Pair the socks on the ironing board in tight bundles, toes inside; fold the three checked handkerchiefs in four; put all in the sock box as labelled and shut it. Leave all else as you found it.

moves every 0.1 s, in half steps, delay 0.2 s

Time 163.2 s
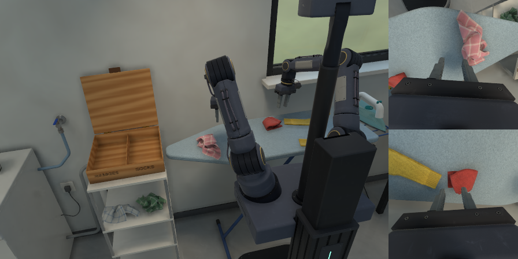C532 R607687591488599494410487458036e649604529 L521679548500600500401500516040e514587478

hold
hold
R500500496
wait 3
B500496500
B500485500
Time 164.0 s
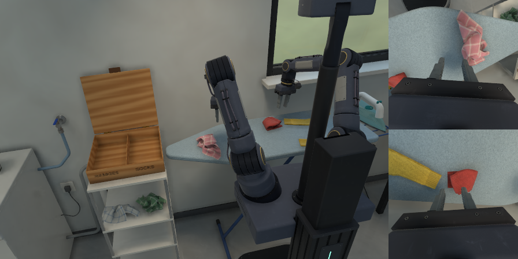C532 R607687591488599494410486458036e649604529 L521679548500600500401500516040e514586478

B500470500
B500456499
B500447499
B500443500
B500444500
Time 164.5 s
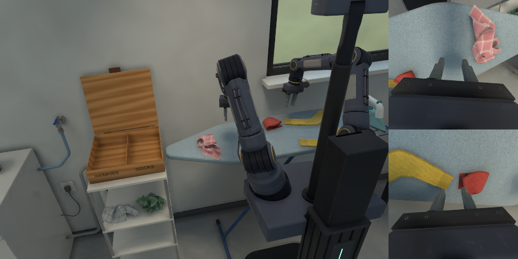C532 R624687594488599494410487459036e667604532 L538679552500600500401500516040e531586481

B500451499
B500463499
B500476500
hold
hold
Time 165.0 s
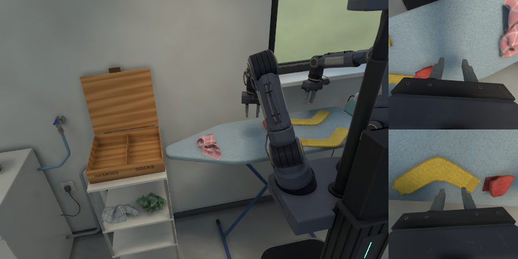C532 R647687599487599494410486459036e689604536 L561679556499600500401499516040e553587485

hold
hold
hold
hold
hold
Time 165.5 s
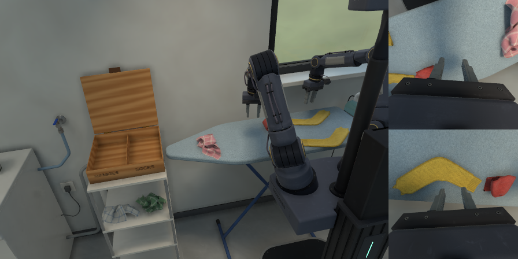C532 R646687599488599494410486458036e689604536 L560679556500600500401500516040e553586485

R522494472502490498494 L538498497500500500490
R546488448504482496500 L576498496
R557486439506478494500 L594498493
R554490444506478494500 L590500493
R548494446504478494500 L586500493
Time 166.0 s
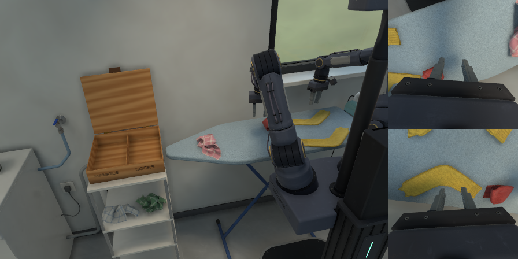C532 R654685590491600496415490449034e694599528 L573679556499600500401499516031e557586486

R546494448504478494500 L586500491
R542494449504476494500 L583500487
R540496451504476494500 L581498486
R539498455504478494500 L579498486500500498500
R537500457504478494500 L579500486
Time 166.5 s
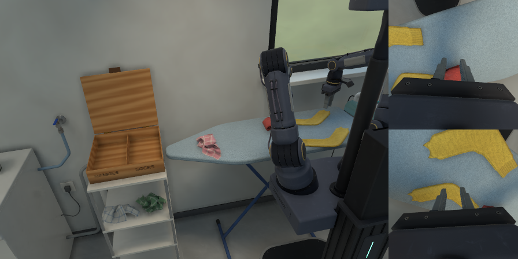C532 R665684578496600498426496433030e699593517 L593679554499600500401499516030e563586489

R531504459502482496500 L577510484500498498500
R529510462502488498500 L577518480502496498500
R527520466500492500500 L573534478502494500500
R526530468500490500500 L570546476500494500500
R524538470500490500500 L568556475500494500500
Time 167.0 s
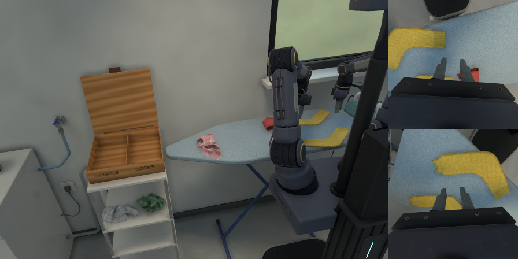C532 R675687567500600500438500422030e703589505 L616683549500600500401500513030e575587494

R520538472500492500500 L564556473500494498500
R511522481 L539536481
R503506492500498500500 L513512493
hold
R498498498
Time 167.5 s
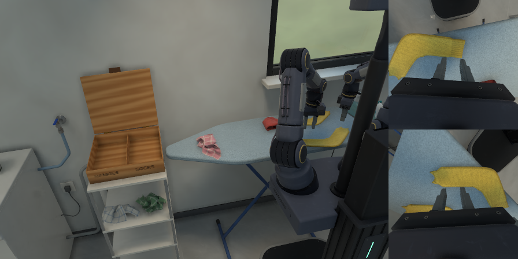C532 R679694562500600500442500418030e704589504 L629694545500600500400500509030e584590499

hold
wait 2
L496498496
hold
hold
L498500498
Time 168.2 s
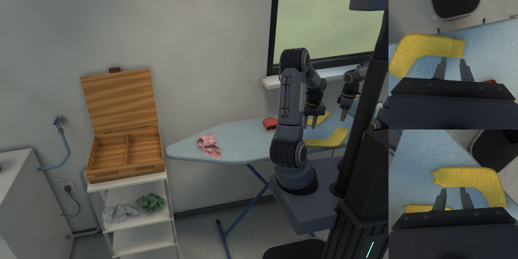C532 R679694562500600500442500418030e704589504 L629694545500600500400500509030e584589498

hold
R506516502500504500497 L500516496500500500497
R517546509500508500500 L501546492500502502500
R523564512500512500500 L501566490500504502500
R519560513502514498500 L503562492500504500500
R510546505502512498500 L502548494
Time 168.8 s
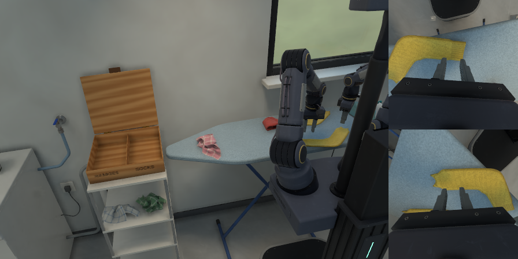C532 R682703564500600499438499421027e705592510 L629703544499600500401499511027e588592502

R504536500 L498538494502502500500
R502528498 L498528498
R498524498 L500522498
R498518498 L498518498
R498510498 L498512498
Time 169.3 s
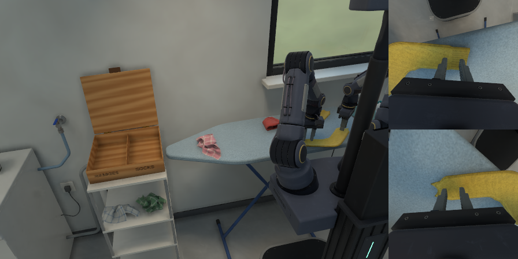C532 R684712565500600500434500425027e705595516 L629712543499600500401499512027e591595506

R500506498 L498506498
hold
L498500498
hold
hold
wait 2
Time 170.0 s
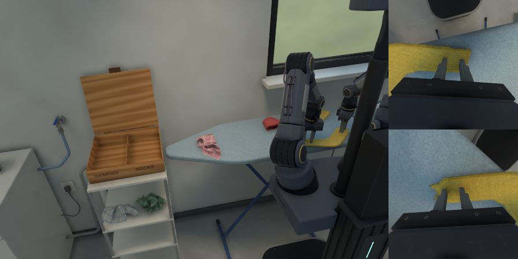C532 R684715565500600500434500425027e705596518 L629715543499600500401499512027e593596507

R498500498 L500500498
R498502498 L500504498
R498504496
R498504496 L498504498
R498504498 L498504498
R500504498 L498504498
R500504498 L498504498
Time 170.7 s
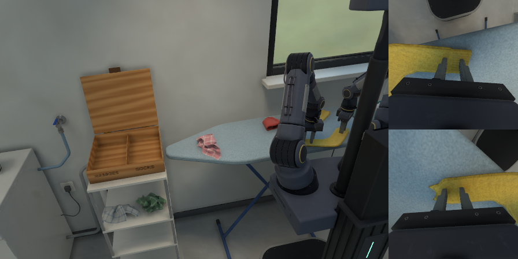C532 R684716565500600500434500425027e705597519 L629716543499600500401499512027e593597508

R500504498500500500490 L498504498500500500490
R500504498500500500490 L498504498500500500490
R500504498500500500490 L498504498500500500490
hold
L498504496500500500503
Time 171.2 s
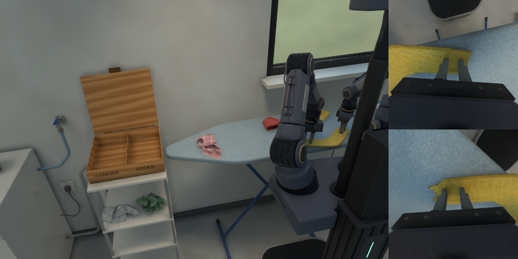C532 R684716565500600500434500425027e705597520 L629716543500600501401500512017e593597508

hold
R500502498500500500493 L498502498500500500490
L498502498498500500490
L498504496498500500490
R498502498500500500504
hold
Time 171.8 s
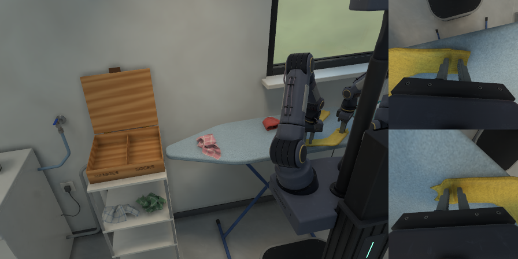C532 R684716565500600500434500425017e705597520 L629716543500600500401500512020e593597509

L498502498500500500503
R500504496500500500496 L498502498500500500497
hold
R498502498500500498495
L498504496500500502495
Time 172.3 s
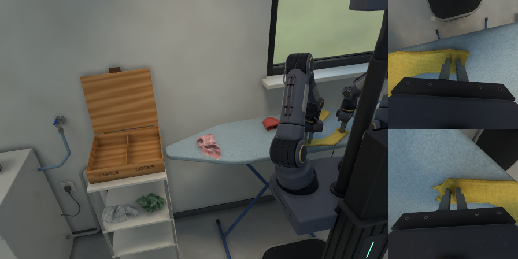C532 R684716565500600500434500425012e705597520 L629716543500600500401500512013e593597509

R500504498500500500500 L498504496500500502503
R500504498500500500504 L498504496500500500500
R500502498500500500495 L498504496500500500495
hold
hold
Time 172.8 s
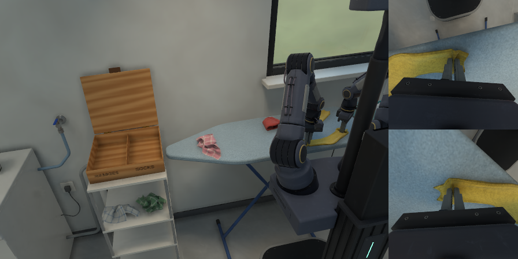C532 R684716565500600500434500425005e705597520 L629716543500600500401500512005e593597508

hold
R500504496
hold
hold
hold
hold
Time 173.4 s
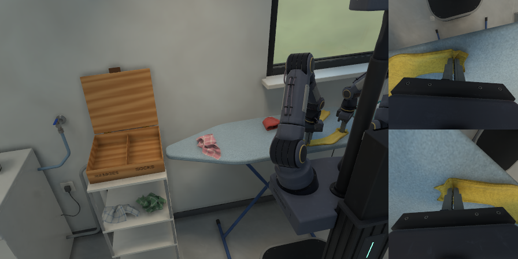C532 R684716565500600500434500425002e705597520 L629716543500600500401500512003e593597508

hold
R494482498 L500482500
R490460501 L504460504
R488448505 L507448508500500498500
R490452507 L507454511
R491460511 L505460516
R493468515 L504468520
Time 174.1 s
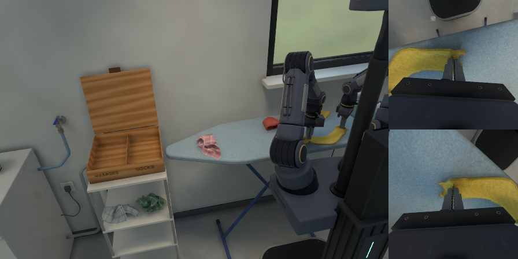C532 R682707566500600500434500425002e704594515 L630708545500600500401500512003e590595505

R494474523 L502474526
R494478531500502500500 L501478534500502500500
R493482543 L498482546
R494484553500502500500 L494484557500502500500
R493484559 L493486567
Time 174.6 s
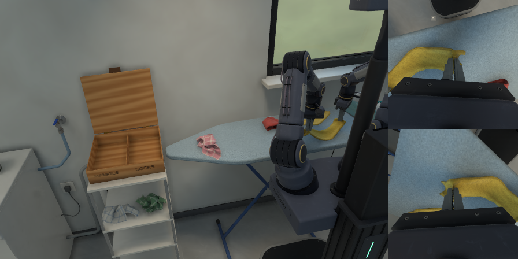C532 R681701574500600500434500425002e703594516 L631701554500600500401500513003e589596507

R493486565502502500500 L493486571502502500500
R493488567 L491488571
R495490563500502498500 L491490569502502500500
R495492559500502498500 L491494563500502500500
R494496553502502500500 L492498555500502500500
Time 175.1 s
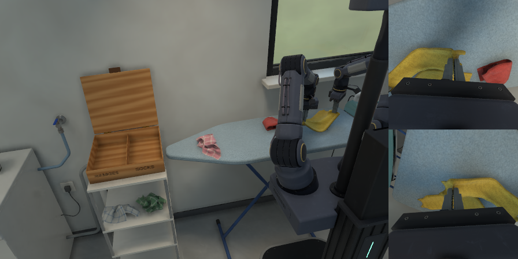C532 R679698591500600499432500426002e701600527 L630698573500600500401500515003e589603516

R493500545502502500500 L494502547
R493506537 L493506541
R495514535 L493514539502502500500
R495522533500502500500 L493522535
R494528531 L492530531
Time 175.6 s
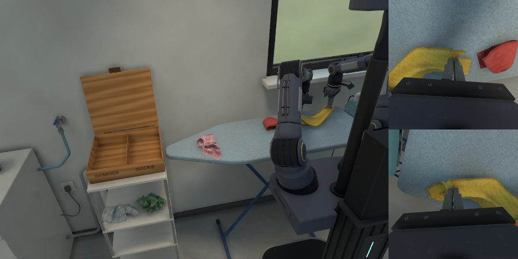C532 R678699604500600500431500427002e698607535 L628699586500600500401500516003e591611523

R494534529502502500500 L492534531
R496538526 L494538529500502500500
R496538522 L494538523
R497524512 L497526512
R498506502
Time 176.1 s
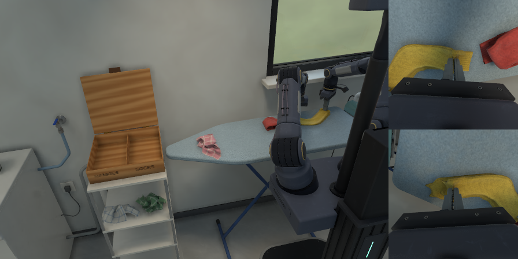C532 R677708611500600500431500428002e696613542 L627708594500600499402500517003e592619529

L498498496
R500498498
hold
hold
hold
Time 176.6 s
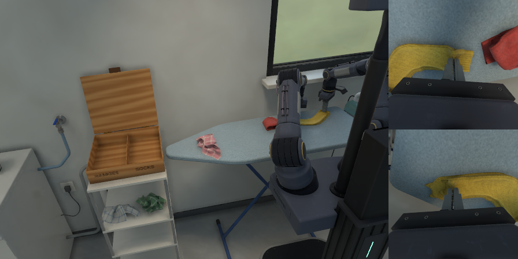C532 R677710612500600500431500428002e696616544 L626710595500600500402500517003e593621530

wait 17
R498506498 L500506498
R498514498 L500514498
R500518498 L500516498
R500514496500502500500 L500514498502500498500
R500510496 L498510498
R498506498500500500510 L498508498500500498510
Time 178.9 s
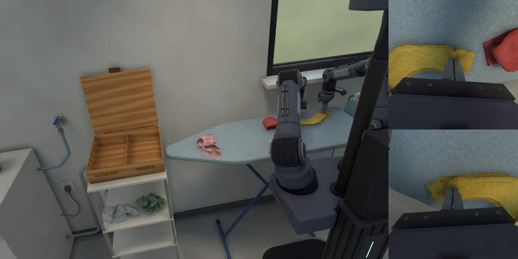C532 R677713612500600500430500428002e696617545 L627713595500600500402500517003e593623531

R500504500500500500507 L498504498500502500506
R500502500500500500510 L496502498500502500510
R502500502 L494500498
R502500502500500500509 L492500499500500500510
R502500504 L492500499
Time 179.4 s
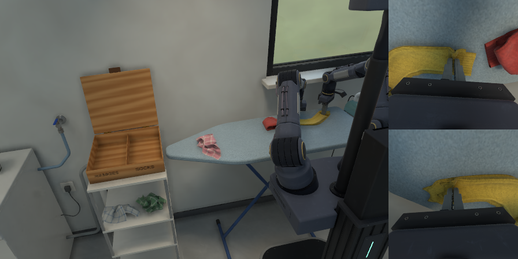C532 R677715612500600500430500428012e696619546 L626715595500600500402500518008e592623532

R504500504500500500506 L490500501500500500510
R504498504 L490500501
R504498502500500500505 L490500499502500500505
R502498500
R500498500 L494498498
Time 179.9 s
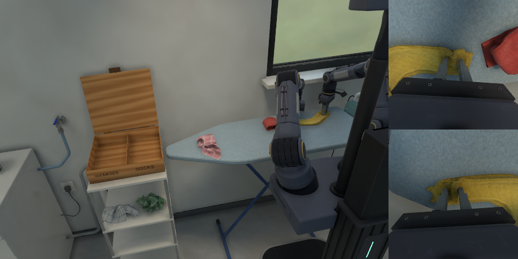C532 R679715614500600499430500429028e696620547 L624715596500600500402500518028e591623532

R500498500
hold
hold
R500498498502500500500 L498496498500498500500
R500490498504500502500 L498486498500496500500
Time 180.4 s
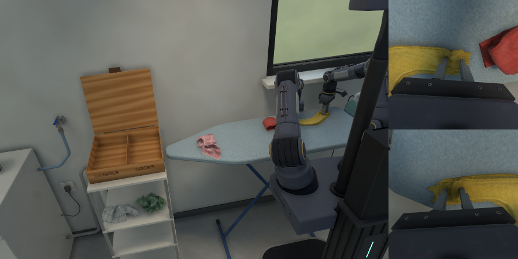C532 R679715614500600499430499429028e696620547 L624715596500600500402500518028e591623532

R500480498506500504500 L498474496500496500500
R500468496506500506500 L496458496500494500500
R500462498507500508500 L496448496500494500500
R500462498507500508500 L494442496500494500500
R500468498506500506500 L492448497500492500540
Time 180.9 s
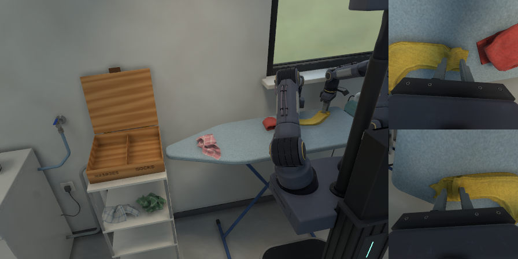C532 R679711614497600504430500429028e698617544 L623709596500600500401500514028e591621531

R500474500505500508500 L484454495500486500540
R500480500503500510500 L475462492500478500540
R502484500503500512500 L461468491500474498540
R502486500503500512500 L449470488500474498540
R504490502501500510500 L433472487500474500540
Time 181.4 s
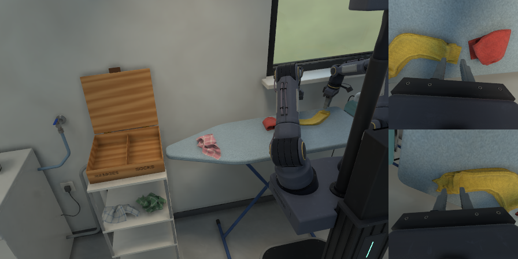C532 R680704615488599508430497429028e703614540 L618696595501600500400501498045e587613526

R502490502501500510500 L425474484500474500540
R504492502501498512500 L416478482498474500536
R504494502503498512500 L414480483498476500500
L445488488500486500500
L479496494
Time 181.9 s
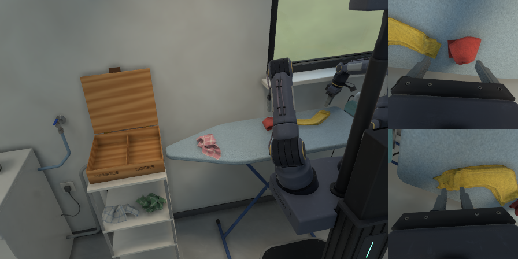C532 R681702616478597509431491428028e707615539 L598690591501600500403501475110e576605520

hold
hold
R502510504498500498508 L496530496500498502500
R507520510496500498500 L492562495
R507526511494500496500 L492574497498498500500
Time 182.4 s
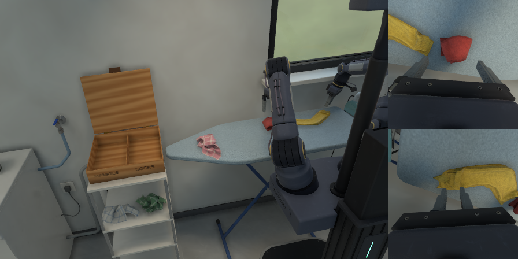C532 R682703616477597509431491428028e707616539 L596691591500600500404500473110e575604520

R505522508496502496500 L494562496498498500500
R500518502 L496550496
R500516498500500498500 L498540496
R500514496 L498536498
R498514498 L498534498
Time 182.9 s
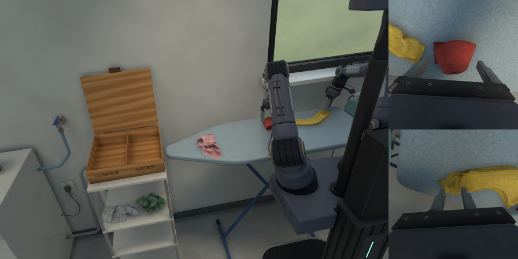C532 R683709619479598506431490429036e706621543 L594708590500600499404500471110e576610525

R498514498502500500500 L498530496
R498512498 L498524496
R500510496502500498500 L500516498
R500508498 L500510498
R498502498
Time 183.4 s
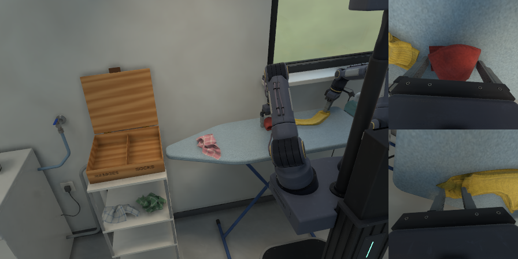C532 R683713618480598507431491428036e706622544 L594715590500600499404499471110e577613527

L498500498
hold
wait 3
L498498498502500500485
hold
hold
